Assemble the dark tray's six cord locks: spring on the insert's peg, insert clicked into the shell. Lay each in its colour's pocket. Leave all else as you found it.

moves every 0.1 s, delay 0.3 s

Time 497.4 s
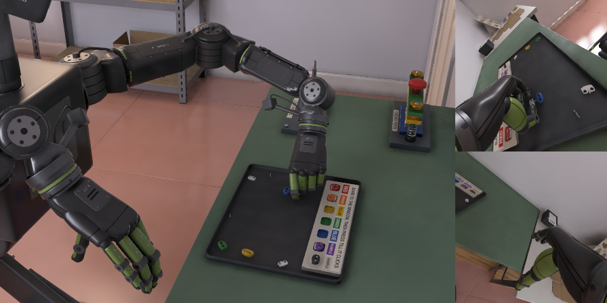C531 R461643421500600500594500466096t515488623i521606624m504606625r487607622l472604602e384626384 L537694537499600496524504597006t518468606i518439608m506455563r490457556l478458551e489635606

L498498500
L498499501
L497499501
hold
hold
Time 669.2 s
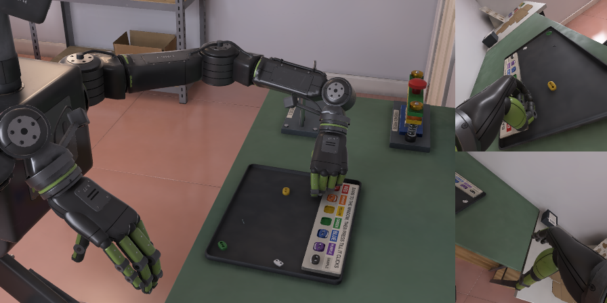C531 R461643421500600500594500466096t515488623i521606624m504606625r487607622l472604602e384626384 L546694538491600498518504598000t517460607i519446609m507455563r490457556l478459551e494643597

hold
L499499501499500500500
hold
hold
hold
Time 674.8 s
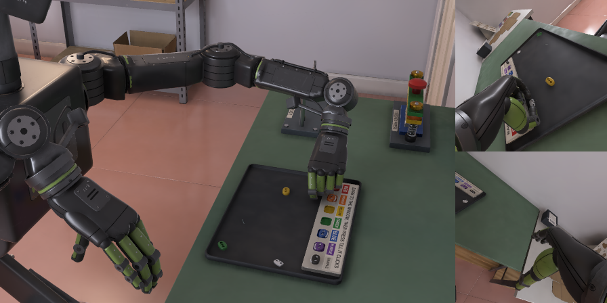C531 R461643421500600500594500466096t515488623i521606624m504606625r487607622l472604602e384626384 L548694537499600496533504594010t518471606i518436607m507456574r490460566l478461559e495643594

L498499501
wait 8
L500498500
hold
hold
hold
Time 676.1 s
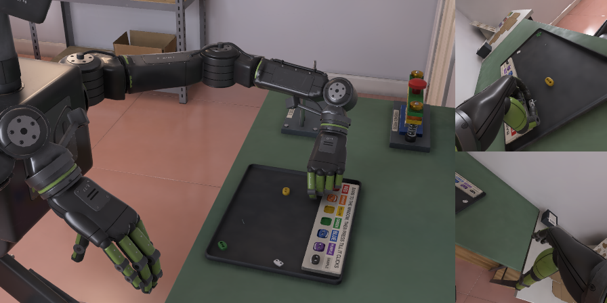C531 R461643421500600500594500466096t515488623i521606624m504606625r487607622l472604602e384626384 L548694538499600496533504594010t518471606i518436607m507456574r490460566l478461559e495643595

hold
hold
hold
hold
hold
hold
hold
L499500500
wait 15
L499498501
hold
hold
hold
hold
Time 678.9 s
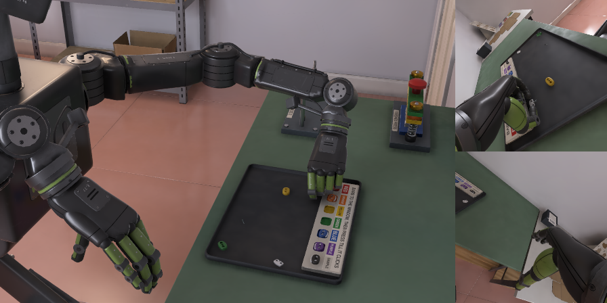C531 R461643421500600500594500466096t515488623i521606624m504606625r487607622l472604602e384626384 L548694538499600496533504594010t518471606i518436607m507456574r490460566l478461559e495643595

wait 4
Lt499495500i500504500
hold
Li501504500
Lt500498500i500505500
Lt500503500
Li500504501
Li500504501
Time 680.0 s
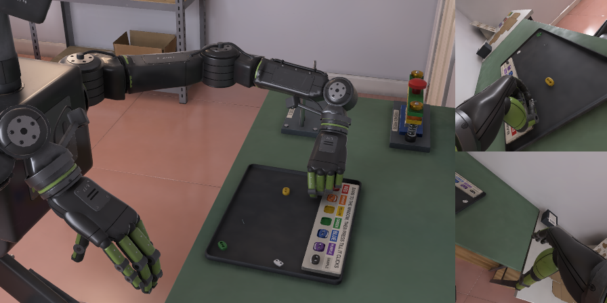C531 R461643421500600500594500466096t515488623i521606624m504606625r487607622l472604602e384626384 L548694538499600496533504594003t517466606i518441607m507456574r490460566l478461559e495643595

Li500505500
Lt501500500i500501500
Lt501496499i501502499r500499499
Lt501493498i501503498m500500497r500500497l501500497
L499499500
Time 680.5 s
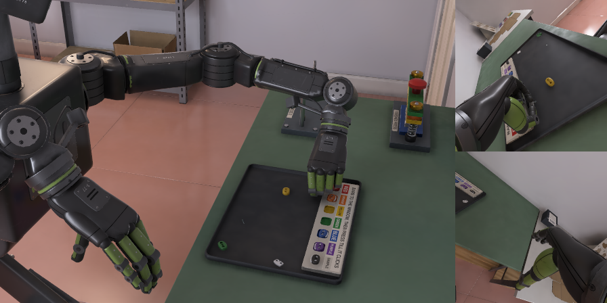C531 R461643421500600500594500466096t515488623i521606624m504606625r487607622l472604602e384626384 L548694537499600496533504594003t517469606i519447608m507456574r490460566l478461559e495643595

Lt500495498i500504498m500500497r500500497
Lt500497499i500503499m500500497r500500497l501500498
Lt499498502i499499502m499500504r500499503l500500503
Lt499497502
Lt500496501i500499501
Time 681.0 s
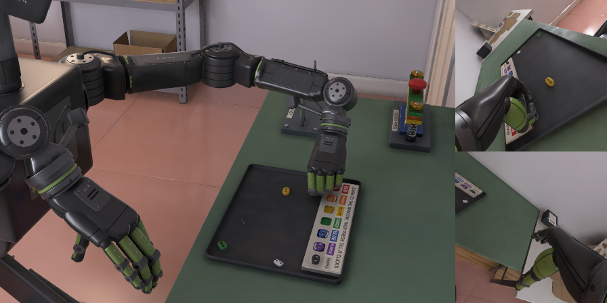C531 R461643421500600500594500466096t515488623i521606624m504606625r487607622l472604602e384626384 L548694537499600496533504594000t518463605i520450606m507456570r490460562l479461556e495643595

Lt500495500r500500501
Lt500499499i500502499
Lt501497498i501505498m500500498r500500498l500500498
Lt501496497i501505497
Lt500499498i500501498
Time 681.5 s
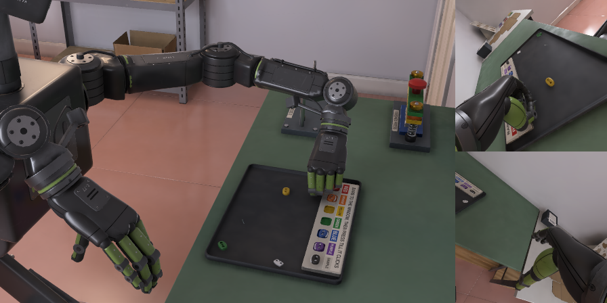C531 R461643421500600500594500466096t515488623i521606624m504606625r487607622l472604602e384626384 L548694537499600496533504594000t517460607i519448608m506457574r490460566l479461559e495643595

Lt500506500i499492500m500500501r500500501l501500501
Lt500510502i498487501r500500502l500500502
Lt500510502i498488501
Lm500500501l500500501
Lt500503500
Lt500501499i500499500
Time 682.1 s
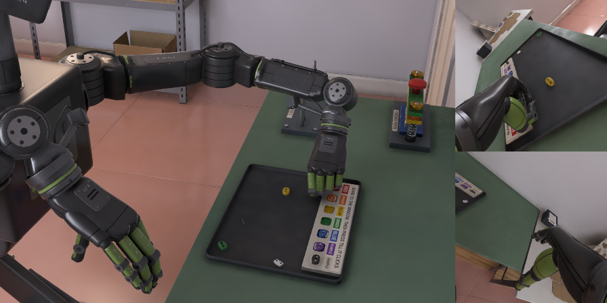C531 R461643421500600500594500466096t515488623i521606624m504606625r487607622l472604602e384626384 L548694537499600496533504594003t517466606i518440608m506457574r490460566l479461559e495643595

hold
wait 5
L500499499500504500500
L500499498500507500500
L499499498500505500500
L499499500
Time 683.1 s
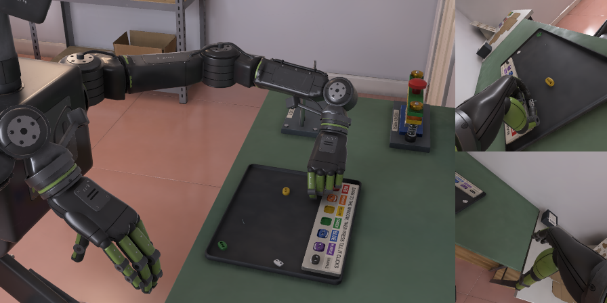C531 R461643421500600500594500466096t515488623i521606624m504606625r487607622l472604602e384626384 L548694538499600496533504594010t517471606i518435608m506457574r490460566l478461560e495644594

hold
hold
hold
hold
hold
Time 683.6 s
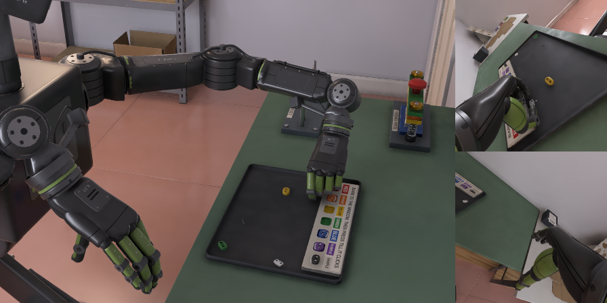C531 R461643421500600500594500466096t515488623i521606624m504606625r487607622l472604602e384626384 L548694537498600496539504592010t517471606i518435608m506457574r490460566l478461560e496644592

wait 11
L499500500
Le501496499
hold
hold
hold
hold
hold
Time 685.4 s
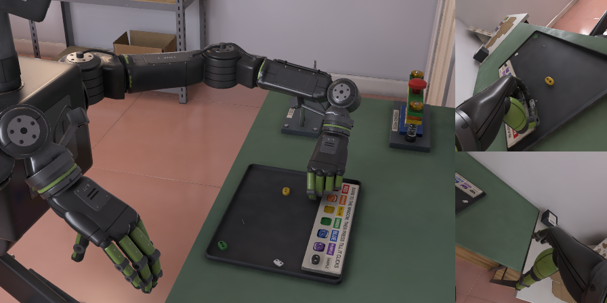C531 R461643421500600500594500466096t515488623i521606624m504606625r487607622l472604602e384626384 L548694537498600496539504592010t517471606i518435608m506457574r490460566l478461560e496643592

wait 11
Lt500495500i500505500
hold
Li500505500
Lt500499500i500503500
Lt500500499i500503498m500500499r500500499
Lt501498498i501505497m500500497r500500497l500500497
Ll501500497
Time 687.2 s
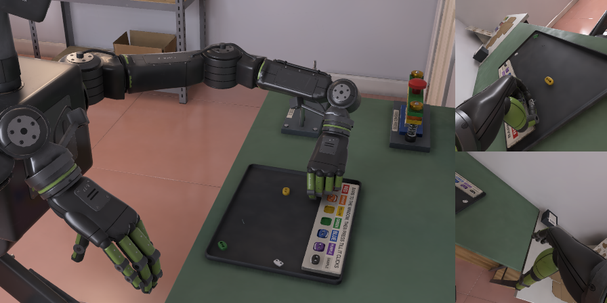C531 R461643421500600500594500466096t515488623i521606624m504606625r487607622l472604602e384626384 L548694537498600496539504592005t517468607i518439609m506457574r490460566l478461560e496643592

Lt501495498i501505498m500500497r500500497
Lm500500497r500500497l501499498
Lm500500497l501499498
Lm500500497r500500497l500500498
L499498501m500500497r500500497l500500498
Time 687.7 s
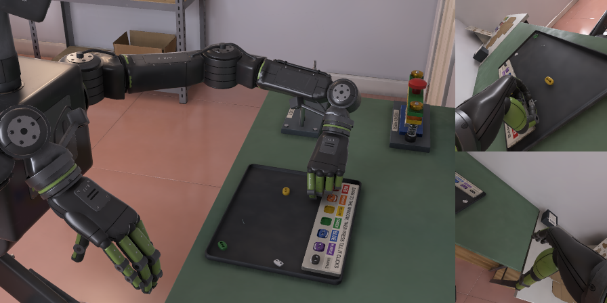C531 R461643421500600500594500466096t515488623i521606624m504606625r487607622l472604602e384626384 L548694537498600496539504592005t518468607i518440608m506457571r490460563l479461557e496643592

L499497501
L499494500m500500497r500499497l500499498
L499490500
L493490500500496500500
L480494500500487500500t500495497m500499498r500499499l500499498
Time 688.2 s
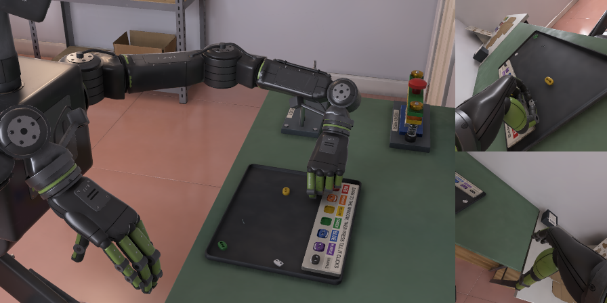C531 R461643421500600500594500466096t515488623i521606624m504606625r487607622l472604602e384626384 L548694537498600497539504592005t518468607i518440608m506457566r490460559l479460554e496642592

L469498500499480500500
L473499500499484500500
L487499500499493500500m500499499r499499499
hold
hold
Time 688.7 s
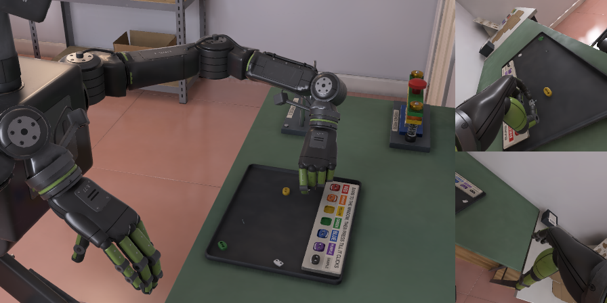C531 R461643421500600500594500466096t515488623i521606624m504606625r487607622l472604602e384626384 L539691537499600496520504598005t518468607i518440608m506456563r490458557l478458551e488641608

hold
hold
hold
L500502500
L500504500500501500500
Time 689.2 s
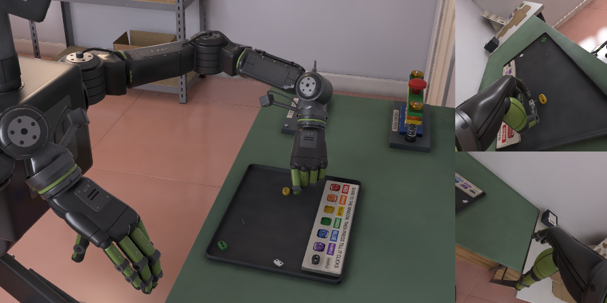C531 R461643421500600500594500466096t515488623i521606624m504606625r487607622l472604602e384626384 L538691537499600496517504598006t518468607i518440608m506455562r490458556l478458551e488641608

L500505500
L499504500
L499502501
L499501501
hold
L498499500
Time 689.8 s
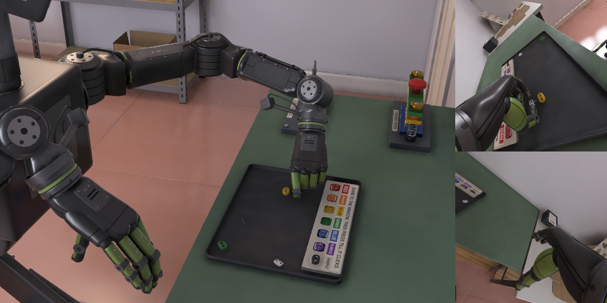C531 R461643421500600500594500466096t515488623i521606624m504606625r487607622l472604602e384626384 L538693537499600496518504598006t518468607i518440608m506455562r490458556l478458551e488642608

hold
hold
hold
hold
L498499501
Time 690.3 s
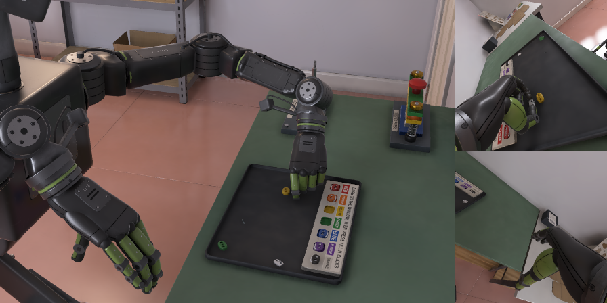C531 R461643421500600500594500466096t515488623i521606624m504606625r487607622l472604602e384626384 L537694537499600496518504598006t518468607i518440608m506455562r490458556l478458551e488642608

hold
L498499500
L498499500
L498499500
L497499500
hold
L498498501
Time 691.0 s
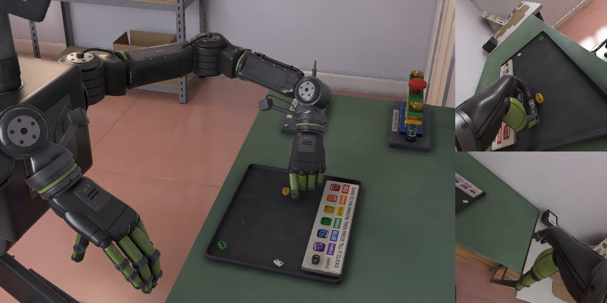C531 R461643421500600500594500466096t515488623i521606624m504606625r487607622l472604602e384626384 L537694537499600496518504598006t518468607i518440608m506455562r490458556l478458551e488642608

L498498501
hold
L498499500
L498499500
L498499501
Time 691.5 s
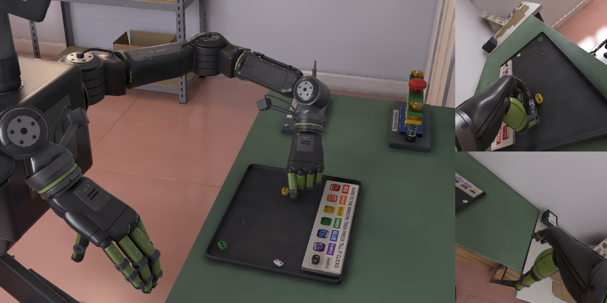C531 R461643421500600500594500466096t515488623i521606624m504606625r487607622l472604602e384626384 L536693537499600496518504598006t518468607i518440608m506455562r490458556l478458551e487642609

L498499501
hold
hold
hold
hold
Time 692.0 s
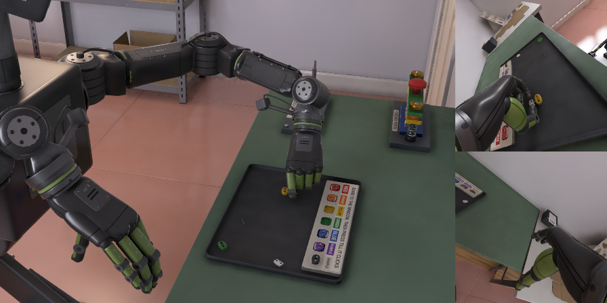C531 R461643421500600500594500466096t515488623i521606624m504606625r487607622l472604602e384626384 L535693537499600496518504598006t518468607i518440608m506455562r490458556l478458551e487642610

hold
hold
L499499500500499500500
L498499501500497500500
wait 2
L498499500
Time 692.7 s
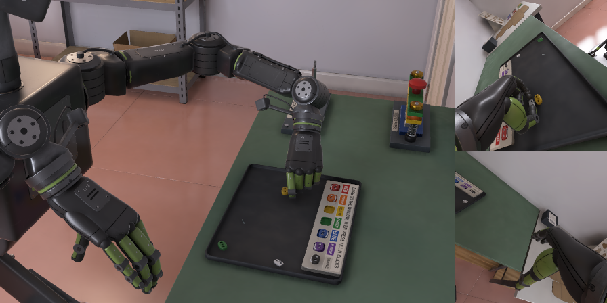C531 R461643421500600500594500466096t515488623i521606624m504606625r487607622l472604602e384626384 L535694537499600496517504598006t518468607i518440608m506455562r490458556l478458551e487642610

hold
L498499500
L498499500
L497499500
hold
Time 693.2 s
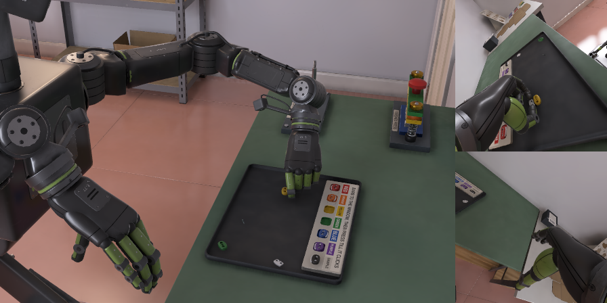C531 R461643421500600500594500466096t515488623i521606624m504606625r487607622l472604602e384626384 L535694537499600496515504599006t518468607i518440608m506455562r490458556l478458551e486642611

L498499501
L498499501
hold
L498499500
hold
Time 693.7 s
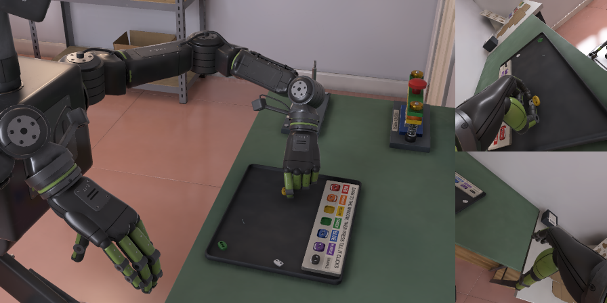C531 R461643421500600500594500466096t515488623i521606624m504606625r487607622l472604602e384626384 L534694538499600496515504599006t518468607i518440608m506455562r490458556l478458551e486642611

L498499501
L497499501
hold
hold
hold
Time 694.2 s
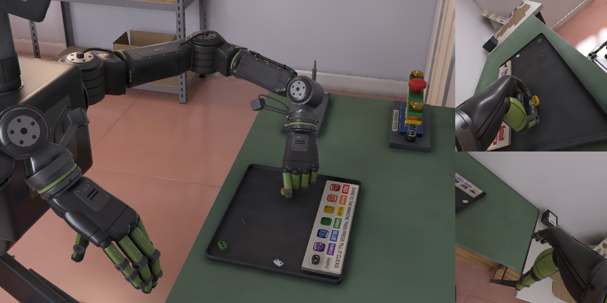C531 R461643421500600500594500466096t515488623i521606624m504606625r487607622l472604602e384626384 L533694538499600496515504599006t518468607i518440608m506455562r490458556l478458551e485642612

hold
hold
hold
hold
hold
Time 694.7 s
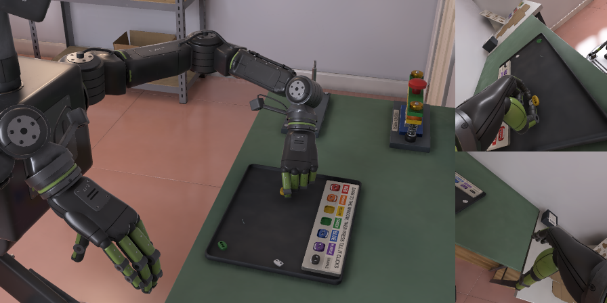C531 R461643421500600500594500466096t515488623i521606624m504606625r487607622l472604602e384626384 L533694538499600496515504599006t518468607i518439608m506455562r490458556l478458551e485642612

hold
hold
Lt499498499i500503499
Lt500499500i500501500
Lt500502500i500498500
Lt500504501i500497500
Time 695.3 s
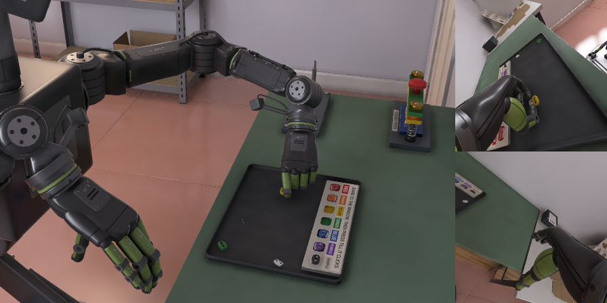C531 R461643421500600500594500466096t515488623i521606624m504606625r487607622l472604602e384626384 L533694538499600496515504599006t518468607i518439608m506455562r490458556l478458551e485642612

Lt500503500
Lt500501500i500497500m500501505r500500503l500502504
Li500499499m500502507r500501504l500501503
Lm500501508r500502507l501502506
L499499500m500500506r500500504
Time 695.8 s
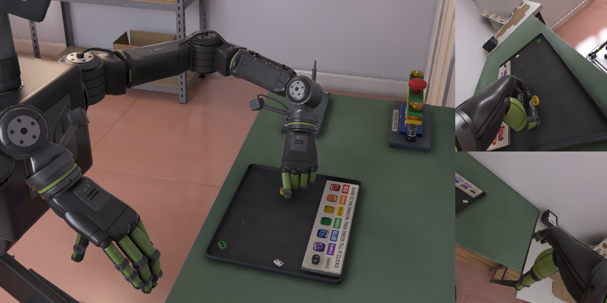C531 R461643421500600500594500466096t515488623i521606624m504606625r487607622l472604602e384626384 L533694538499600496515504599010t518471607i518436609m506455563r490458557l478459551e485642612

Lm500500505r500500504l500500503
Lr500500502l500500502
Lr500500502
Lr500500502
Ll501500501
